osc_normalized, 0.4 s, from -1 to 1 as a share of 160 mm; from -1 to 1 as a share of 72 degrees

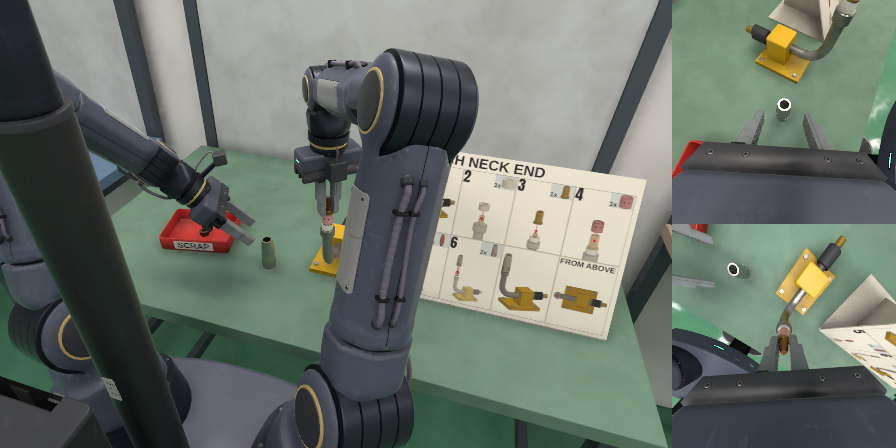R 430 -52 199, 0 0 -100, 66 -75 0, 15. L 436 124 102, 28 -63 -73, -91 -41 0, 56. Base. Camera -227 -261 662, 78 23 -59, 29 -96 1

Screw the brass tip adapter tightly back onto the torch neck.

[-0.004, 0.004, 0.000, 0.001, 0.001, -0.014, 0.48, 0.000, -0.002, -0.030, 0.000, 0.000, 0.000, -0.02, 0.000, 0.000, 0.000]
